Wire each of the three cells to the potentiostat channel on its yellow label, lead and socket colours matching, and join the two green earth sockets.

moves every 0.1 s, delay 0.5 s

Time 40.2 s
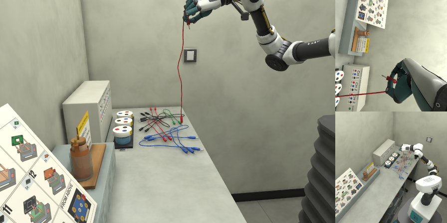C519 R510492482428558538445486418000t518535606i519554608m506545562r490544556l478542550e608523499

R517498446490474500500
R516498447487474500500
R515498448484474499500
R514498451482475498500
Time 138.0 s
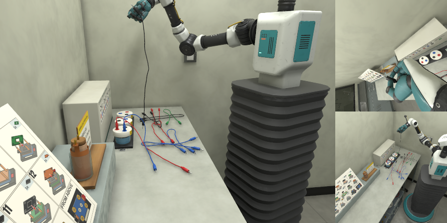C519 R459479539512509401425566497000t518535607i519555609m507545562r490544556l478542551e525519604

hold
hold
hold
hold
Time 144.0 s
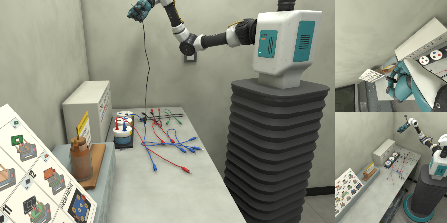C519 R459479539512509401425566497000t517535607i519555609m507545562r490544556l478542551e525519604

hold
hold
hold
hold
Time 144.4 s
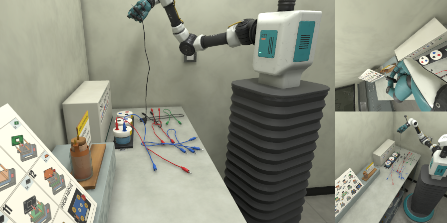C519 R459479539512509401425566497000t517535607i519555609m507545562r490544556l478542551e525519604

hold
hold
hold
hold
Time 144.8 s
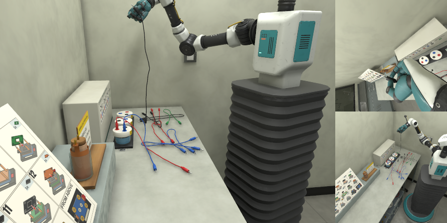C519 R459479539512509401425566497000t517535607i519555609m507545562r490544556l478542551e525519604

hold
hold
hold
hold
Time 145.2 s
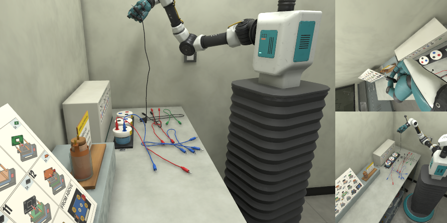C519 R459479539512509401425566497000t517535607i519555609m507545562r490544556l478542551e525519604

hold
hold
hold
hold
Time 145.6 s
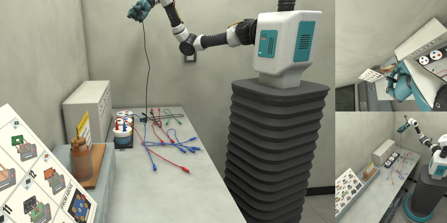C519 R459479539512509401425566497000t517535607i519555609m507545562r490544556l478542551e525519604

hold
hold
hold
hold
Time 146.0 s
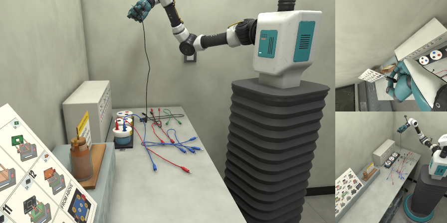C519 R459479539512509401425566497000t517535607i519555609m507545562r490544556l478542551e525519604

hold
hold
hold
hold
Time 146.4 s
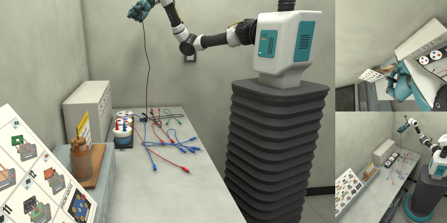C519 R459479539512509401425566497000t517535607i519555609m507545562r490544556l478542551e525519604

hold
hold
hold
hold
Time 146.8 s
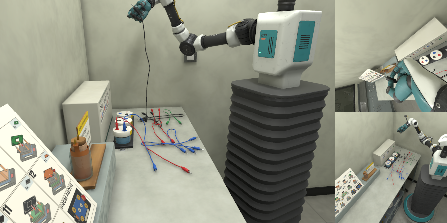C519 R459479539512509401425566497000t517535607i519555609m507545562r490544556l478542551e525519604

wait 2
R503498499501499502500
R505499499503497504500
R507499499504494507500
R508500499505493509500
R508500500506492511500
R509500500506491511500
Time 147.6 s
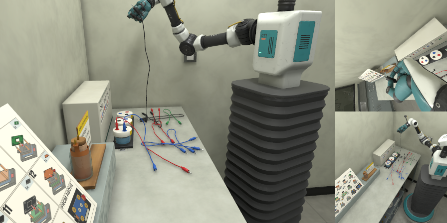C519 R459479539512509401425566497000t517535607i519555609m507545562r490544556l478542551e525519604

R510500499506490512500
R510500499505491512500
R510500499505491512500
R510500500506490512500
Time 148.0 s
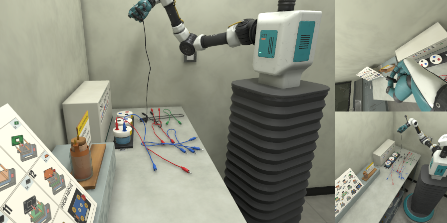C519 R461480539518516403420559495000t517535607i519555609m507545562r490544556l478542551e525519604

R510500500506489513500
R510501499506489513500
R510501499506489514500
R511500499506488514500
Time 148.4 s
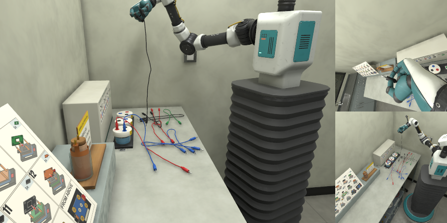C519 R465481539527529408411544487000t517535607i519555609m507545562r490544556l478542551e526518606

R511500500505488515500
R512501499505487516500
R513501499506486516500
R513500499506485517500
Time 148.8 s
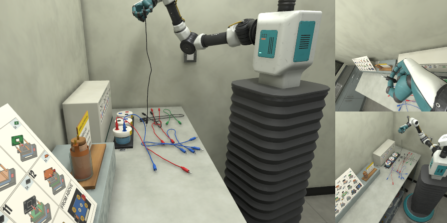C519 R469483540534540415407530478000t517535607i519555609m507545562r490544556l478542551e526517606

R513501499506484519500
R514502499506483520500
R515501499506483520500
R515501500506483520500
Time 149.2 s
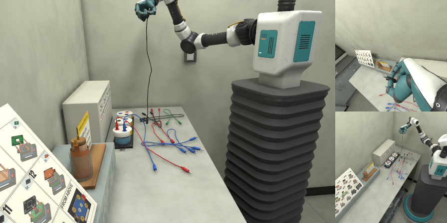C519 R473484540538555425408513463000t517535607i519555609m507545562r490544556l478542551e527516607

R514501499506482520500
R514501499506483519500
R513501498505484518500
R513501499505484518500
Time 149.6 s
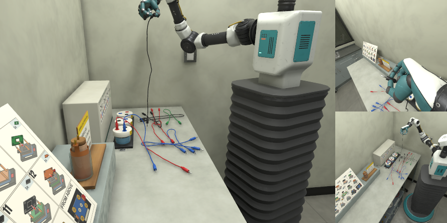C519 R478486541536571439418493443000t517535607i519555609m507545562r490544556l478542551e527516608

R512501499504484516500
R511500499504485515500
R511500499504486515500
R511500499504486515500
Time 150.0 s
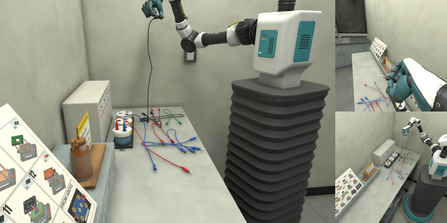C519 R483488541528584454439478424000t517535607i519555609m507545562r490544556l478542551e527515608

R511500499504486514500
R511500499503486514500
R511501498503486513500
R510501499503487513500
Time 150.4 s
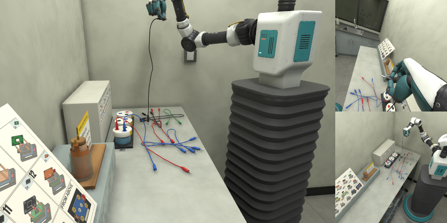C519 R488489542513593466467471410000t517535607i519555609m507545562r490544556l478542551e528514609

R510500499503487513500
R510500499503487512500
R509500499503488511500
R509501499503488511500
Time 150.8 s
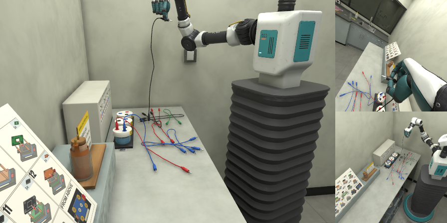C519 R491490542501596471489472405000t517535607i519555609m507545562r490544556l478542551e528513610

R509501499503488511500
R509500499503488511500
R509500498503488510500
R509500498503488510500
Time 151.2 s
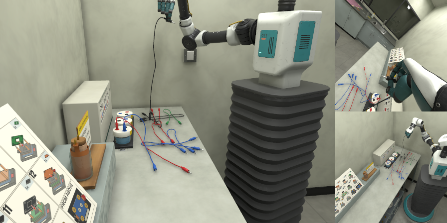C519 R495491542487596475514477404000t517535607i519555609m507545562r490544556l478542551e529512611

R508500499503488510500
R508500499503488510500
R508500499502488509500
R508500499502488509500
